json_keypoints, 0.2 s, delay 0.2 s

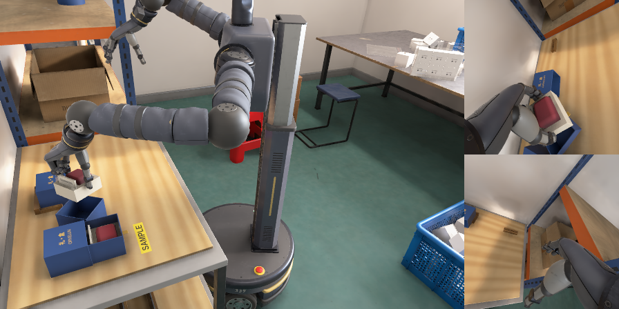R 439 40 313, 0 0 -100, 100 0 0, 96, tips 15 -12 123, 21 106 124, 4 106 125, -13 107 122, -28 104 102. L 469 478 134, -4 10 -99, -88 48 8, 76, tips 15 -2 125, 24 -92 126, 6 -92 125, -10 -42 56, -22 -42 51. Base. Camera 82 1177 676, -1 -84 -54, -100 -1 4
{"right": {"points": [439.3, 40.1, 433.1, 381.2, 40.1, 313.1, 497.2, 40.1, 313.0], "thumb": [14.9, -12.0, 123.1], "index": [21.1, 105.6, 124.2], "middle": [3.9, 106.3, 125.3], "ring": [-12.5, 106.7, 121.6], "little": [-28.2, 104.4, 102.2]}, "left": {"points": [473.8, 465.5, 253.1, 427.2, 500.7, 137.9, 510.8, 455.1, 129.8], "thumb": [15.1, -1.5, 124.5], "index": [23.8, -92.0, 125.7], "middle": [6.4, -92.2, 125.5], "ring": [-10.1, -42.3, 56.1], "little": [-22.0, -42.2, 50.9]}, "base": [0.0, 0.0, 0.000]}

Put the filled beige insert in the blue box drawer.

{"right": {"points": [439.6, 40.1, 432.9, 381.6, 40.0, 313.0, 497.6, 40.1, 312.9]}, "left": {"points": [468.1, 496.3, 241.2, 420.0, 515.7, 125.7, 499.2, 501.4, 118.6], "thumb": [15.1, -13.9, 125.5], "index": [22.8, -85.6, 125.7], "middle": [6.3, -86.7, 125.1], "ring": [-10.5, -41.8, 56.7], "little": [-21.6, -42.2, 50.8]}, "base": [-0.1, 0.0, 0.000]}
